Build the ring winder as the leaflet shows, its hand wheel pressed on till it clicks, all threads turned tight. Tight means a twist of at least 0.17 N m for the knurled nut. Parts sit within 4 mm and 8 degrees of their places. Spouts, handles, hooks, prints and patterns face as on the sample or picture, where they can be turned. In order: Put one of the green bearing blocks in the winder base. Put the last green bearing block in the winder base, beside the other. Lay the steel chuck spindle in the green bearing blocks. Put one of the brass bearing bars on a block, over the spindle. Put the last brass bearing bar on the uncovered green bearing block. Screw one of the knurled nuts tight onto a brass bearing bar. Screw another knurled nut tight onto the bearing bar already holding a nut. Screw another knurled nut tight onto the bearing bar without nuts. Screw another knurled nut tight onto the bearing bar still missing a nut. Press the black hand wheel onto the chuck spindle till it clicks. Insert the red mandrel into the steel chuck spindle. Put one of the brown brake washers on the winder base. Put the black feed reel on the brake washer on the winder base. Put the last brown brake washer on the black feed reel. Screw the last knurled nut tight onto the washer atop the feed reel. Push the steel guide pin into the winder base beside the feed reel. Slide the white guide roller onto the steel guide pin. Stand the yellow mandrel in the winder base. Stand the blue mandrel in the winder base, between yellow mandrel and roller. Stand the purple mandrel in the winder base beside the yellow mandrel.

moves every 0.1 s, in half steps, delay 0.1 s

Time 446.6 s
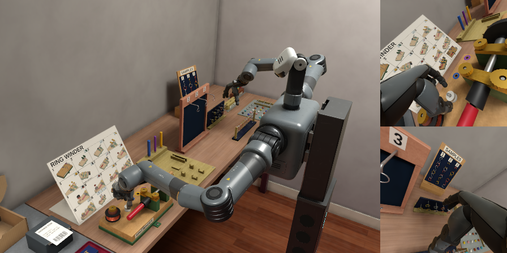C528 R568716740499600500449500586096t517489622i529604624m506605625r487540567e660643685 L446746545500600501553501415022t517480623i526428625m506457574r487460566e530686473

L515464582500510507500t500496500
L520480596498510509500t500499500i500501500
L520488601500510510500t500495499i499505499m500500498r500500499
L520488601501510508500t500499500i500501500m500499500r500500501
L522490603501510508500t500496499i500504499m500500499r500500499
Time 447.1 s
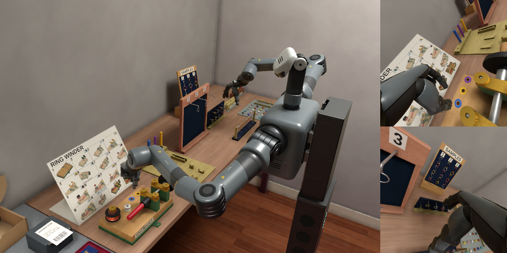C528 R568717740499600500449500586096t517489622i529604624m506605625r487540567e660643685 L450737567492600500545504411014t517475623i525433624m506457575r487459566e524689479

L522490603501508508500t500502501i500498501m500500501r500500501
L521490600500508507500t500498500i500502500r500500499
L520490601500510507500t500492498i499507498m500500498r500500498
L520490601501510508500t500501500i500499500m500500501r500500501
L520490599501508508500m500500501r500500501
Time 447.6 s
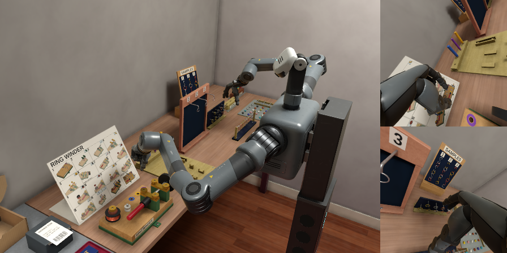C528 R568716740499600500449500586096t517489622i529604624m506605625r487540567e660643685 L456734596485599501537506407009t517471623i525436624m506456574r487459566e514698495

L521490600500508510500
L520490601500510510500i500498501
L520490601501510508500
L521490600501510508500
L521490600501510508500
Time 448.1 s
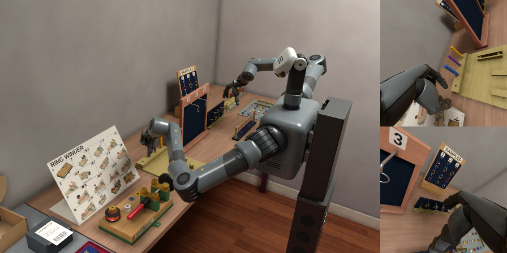C528 R568716740499600500449500586096t517489622i529604624m506605625r487540567e660643685 L461731624477597502528509404014t517474623i525433625m506456575r487460567e508703516

L521490600501508508500
L521490600501508508500
L521490600501510508500
L521490600501510508500
L520492599500510510500
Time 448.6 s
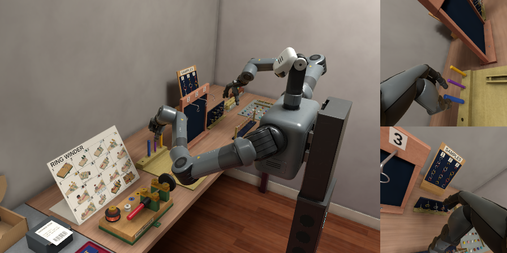C528 R568716740499600500449500586096t517489622i529604624m506605625r487540567e660643685 L467728652470595504518510402014t517475623i525433625m506456575r487460567e506702540

L519496593501510508500
L516500581500508507500
L511508551501506506500
L506516522
L499514504
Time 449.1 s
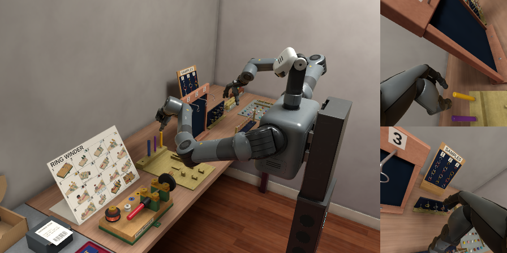C528 R568717740499600500449500586096t517489622i529604624m506605625r487540567e660643685 L472728675464593506510510401014t517475623i525433625m506456575r487460567e510697561

L498506499502500501500
hold
hold
hold
hold
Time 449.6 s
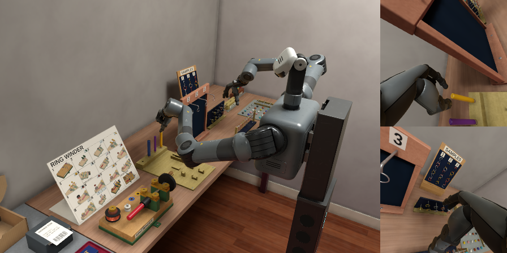C528 R568717740499600500449500586096t517489622i529604624m506605625r487540567e660643685 L472730675463593507509511401014t517475623i525433625m506456575r487460567e510698561

hold
L497510498
L496520499
L496526499
L498528499
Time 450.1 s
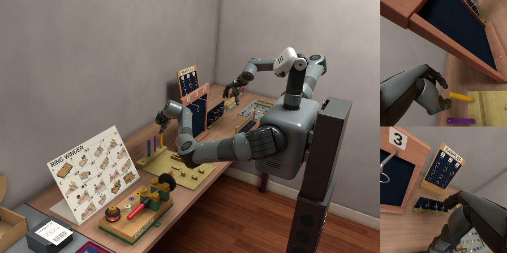C528 R568716740499600500449500586096t517489622i529604624m506605625r487540567e660643685 L471733675463593507509511401014t517475623i525433625m506456575r487460567e511698561

L501526498
L501520498
L500512500
hold
hold
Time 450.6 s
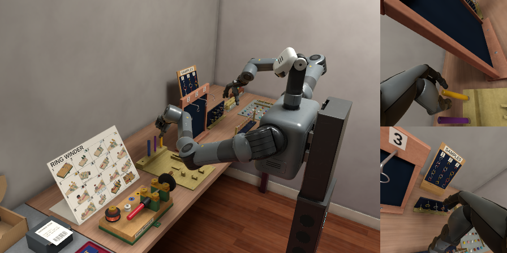C528 R568716740499600500449500586096t517489622i529604624m506605625r487540567e660643685 L471738675463593507509511401014t517475623i525433625m506456575r487460567e512701561

Lt500497500i500504500
Lt500495500i500506500
hold
Lt500496500i500506499
Lt500497501i500506500
Lt500497500
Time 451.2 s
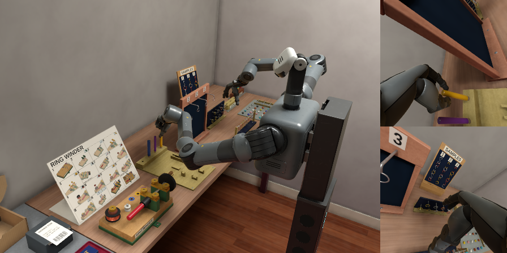C528 R568717740499600500449500586096t517489622i529604624m506605625r487540567e660643685 L471738675463593507509511401006t517470623i525439625m506456575r487460567e512701561

Lt500496500
Lt500497499i500503499m500500499
Lt501493498i500507497m500500497r500500498
Lt501490497i499510496r500500497
Lm500500497
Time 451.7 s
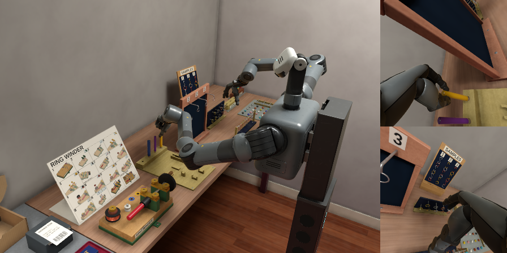C528 R568717740499600500449500586096t517489622i529604624m506605625r487540567e660643685 L471738675463593507509511401002t517468624i524442625m506456574r487459566e512701561

Lt502489497i499510496m500500497r500500497
Lm500500497r500500497
Lm500500497
Lm500500497r500500497
hold
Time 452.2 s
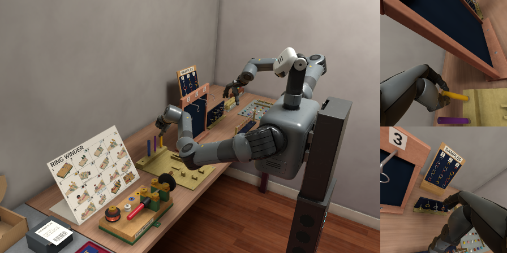C528 R568717740499600500449500586096t517489622i529604624m506605625r487540567e660643685 L471738675463593507509511401001t516467623i524443625m506456568r487459561e512701561

Lm500500497r500499497
hold
hold
Lt503489497m500499498r500499498
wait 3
L500488500t503487497i499511496
L501474496t503485496i499513495r500499500e489488494
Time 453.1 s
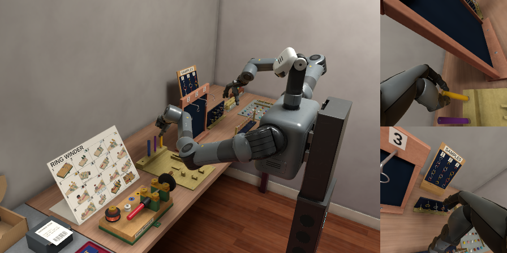C528 R568717740499600500449500586096t517489622i529604624m506605625r487540567e660643685 L471738675463593507509511401002t516467623i524443625m506455564r486458556e512701561

L505460474e480490470
L508454448i499515494
L510456425t504486495
L514464407
L514470400
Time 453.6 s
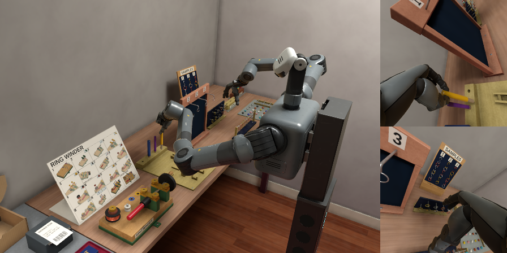C528 R568717740499600500449500586096t517489622i529604624m506605625r487540567e660643685 L473727663463593507509512401001t516466623i524443625m506455564r486457556e507700551

L515474398
L517474399
L514474400
L508478398
L503484398
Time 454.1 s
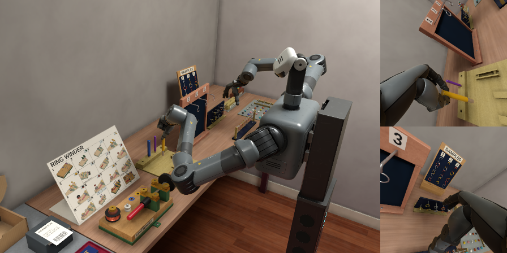C528 R568717740499600500449500586096t517489622i529604624m506605625r487540567e660643685 L477720635463593508509512401001t516467623i524443625m506455564r486457556e506702524

L491492397
L480500399497500498500e523470404
L467508402e527466410
L459514405e532468419
L455520407e535464426
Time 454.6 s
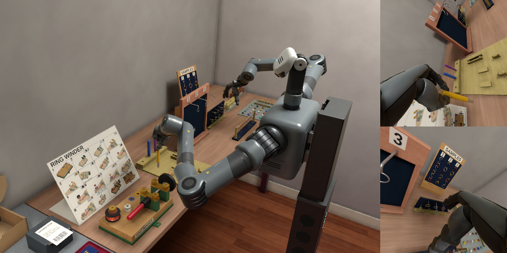C528 R568717740499600500449500586096t517489622i529604624m506605625r487540567e660643685 L472720607464593507509511401001t516467623i524443625m506455564r486457556e512696498

L453520411
L453520411
L454520412
L455520417
L462516428498498499500
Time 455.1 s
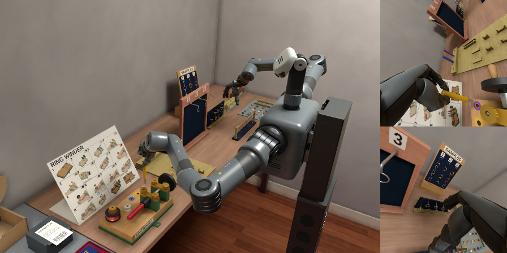C528 R568716740499600500449500586096t517489622i529604624m506605625r487540567e660643685 L459725582464593507509511401001t516467623i524443625m506455564r486457556e521685480

L473512449
L483508469
L493502487
hold
Lt506486496
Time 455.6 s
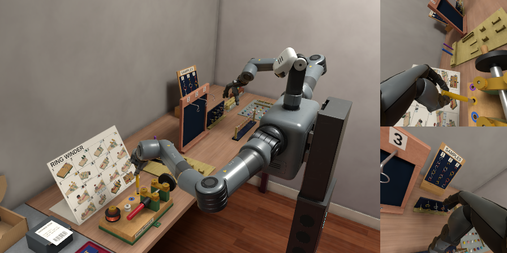C528 R568716740499600500449500586096t517489622i529604624m506605625r487540567e660643685 L453728573464593506510510401001t516467623i524443625m506455564r486457556e525680475

hold
L500500500
hold
hold
hold
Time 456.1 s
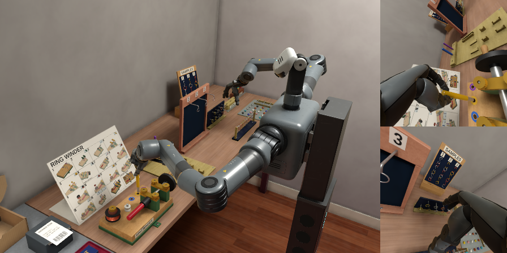C528 R568716740499600500449500586096t517489622i529604624m506605625r487540567e660643685 L453728573464593506510510401002t518467624i524443625m506455564r486457556e525680475

hold
Lt503485495
hold
hold
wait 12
L501504498503500502500
